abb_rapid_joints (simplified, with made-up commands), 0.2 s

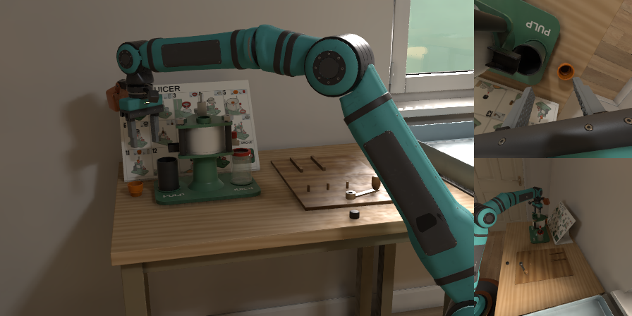R joints -43 28 66 0 85 13, 699 597 156, 0 -1 -100, -51 86 -1, 60. Camera -672 712 505, 92 -25 -29, -27 -96 -3
MoveAbsJ [-43.1,28.2,66.3,-0.3,85.4,12.6], v10, fine, tool0;
g_MoveTo 59.5;

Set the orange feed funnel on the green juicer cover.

MoveAbsJ [-44.3,31.0,68.3,-0.3,80.7,9.9], v300, fine, tool0;
